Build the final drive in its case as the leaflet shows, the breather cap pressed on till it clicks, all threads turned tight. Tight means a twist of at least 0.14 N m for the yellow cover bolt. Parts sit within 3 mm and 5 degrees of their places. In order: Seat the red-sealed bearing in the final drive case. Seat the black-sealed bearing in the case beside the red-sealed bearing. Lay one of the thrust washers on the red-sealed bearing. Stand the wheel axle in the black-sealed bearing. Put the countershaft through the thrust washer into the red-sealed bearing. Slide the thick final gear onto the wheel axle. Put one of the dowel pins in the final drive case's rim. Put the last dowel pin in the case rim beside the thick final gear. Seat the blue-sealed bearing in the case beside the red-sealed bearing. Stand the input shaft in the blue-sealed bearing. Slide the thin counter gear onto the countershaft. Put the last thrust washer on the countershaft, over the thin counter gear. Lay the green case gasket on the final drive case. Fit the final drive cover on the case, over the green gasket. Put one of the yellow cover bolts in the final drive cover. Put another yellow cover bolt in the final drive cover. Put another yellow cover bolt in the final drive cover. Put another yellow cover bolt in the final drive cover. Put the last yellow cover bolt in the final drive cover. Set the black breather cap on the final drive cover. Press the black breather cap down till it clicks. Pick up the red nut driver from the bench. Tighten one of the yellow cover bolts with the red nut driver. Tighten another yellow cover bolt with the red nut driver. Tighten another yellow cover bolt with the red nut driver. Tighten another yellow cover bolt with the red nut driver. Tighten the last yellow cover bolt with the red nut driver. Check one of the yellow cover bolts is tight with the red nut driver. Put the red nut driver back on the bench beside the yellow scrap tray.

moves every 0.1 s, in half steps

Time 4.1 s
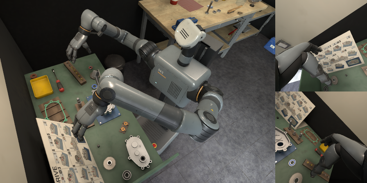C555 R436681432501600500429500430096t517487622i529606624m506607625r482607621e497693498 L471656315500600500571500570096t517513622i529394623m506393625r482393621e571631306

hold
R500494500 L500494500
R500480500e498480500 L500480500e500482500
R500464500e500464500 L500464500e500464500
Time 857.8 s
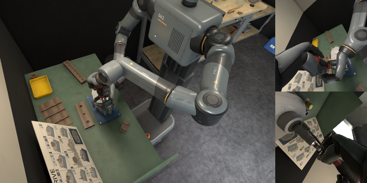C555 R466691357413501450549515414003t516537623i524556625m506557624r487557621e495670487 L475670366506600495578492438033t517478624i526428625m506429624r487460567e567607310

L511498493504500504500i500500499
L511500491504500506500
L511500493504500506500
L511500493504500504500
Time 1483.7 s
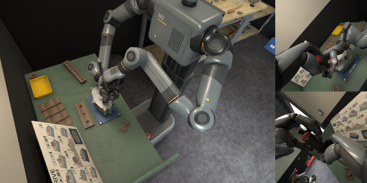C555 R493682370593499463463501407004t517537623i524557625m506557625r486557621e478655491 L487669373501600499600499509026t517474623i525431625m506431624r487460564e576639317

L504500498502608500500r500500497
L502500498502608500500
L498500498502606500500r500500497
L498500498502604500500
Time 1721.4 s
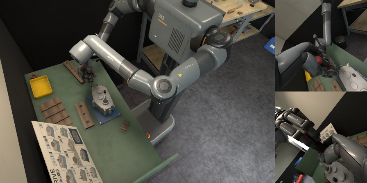C555 R458684396575500434434500425005t517536623i524558625m506557624r486558621e484648509 L454669400500600501532501405039t518481623i526425624m506425624r487460562e537623336

Lm500499500
hold
Lr500500501
hold
hold
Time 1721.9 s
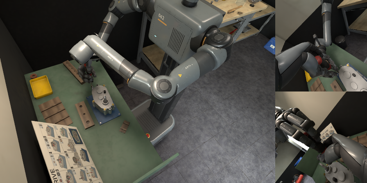C555 R458684396575500434434500425005t517536623i524558625m506557624r486558621e484648509 L454669400500600501532501405042t517482623i526424624m506424624r487460566e537623336

L500500498500464500500
L500500498498430500500
L502500498500418500500
L502500500500422502500e523518482
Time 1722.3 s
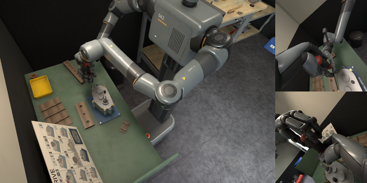C555 R458684396575500434434500425005t517536623i524558625m506557624r486558621e484648509 L454669400501600500573500432042t517482623i526424624m506424624r487460566e542623330

L502500502500452502500
hold
L498502500500496500500
hold
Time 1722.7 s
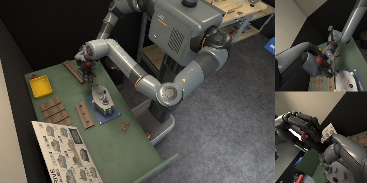C555 R458684396575500434434500425005t517536623i524558625m506557624r486558621e484648509 L453669400500600500582500443042t517482623i526424624m506424624r487460566e543625330

hold
hold
hold
R500500502500492500500 L502500500500484500500t500499500
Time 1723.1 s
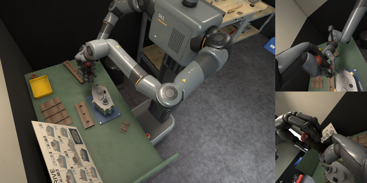C555 R458684396576500434434501424005t517536623i524558625m506557624r486558621e484648509 L454669400500600500583500444042t517482623i526424624m506424624r487460566e543625330

R502500502500482500500 L500500500500464500500t500493500i500502500m500503500r500500499
R502500502500472500500 L500500500500446500500t500499500i500500501m500501500r500500501
R502500502500466500500 L500500500500434500500t500493499i500503500m500504499r500500499
R500500504500462500500 L500502502500424500500t499502500i500501500m500501500r500500501
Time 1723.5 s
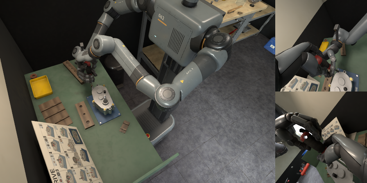C555 R459684397588499452452500412005t517536623i524558625m506557624r486558621e477646503 L454669400501600501599500484035t517478623i526426625m506427624r487460566e543629332

R502500504500458500500 L500502502498418500500
R502500504500460502500 L500500502498420500500m500499501e470512546
R500500502500464502500 L500500500498428500500
R500500502502470500500 L500500500498442500500
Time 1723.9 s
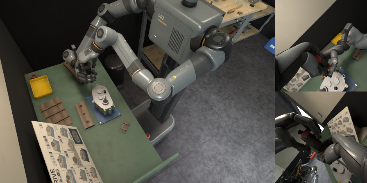C555 R459684399598500479479500402005t517536623i524558625m506557624r486558621e470646491 L453670400500600501592499540038t517480623i526426625m506426625r487460567e538633341

R502498500502476500500 L500500500500456500500
R502498500 L502500500500474500500
hold
L502500502498500500500
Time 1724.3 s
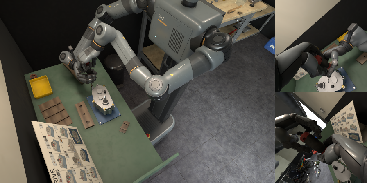C555 R459684399599500487487501401005t517536623i524558625m506557624r486558621e467646486 L453670400500600501584499554038t516480623i526426625m506426625r487460567e535634346

hold
R500500500500498500500
Lt500498500i500502500m500503500
L500500498500502500500t500492500i499508500m500509500
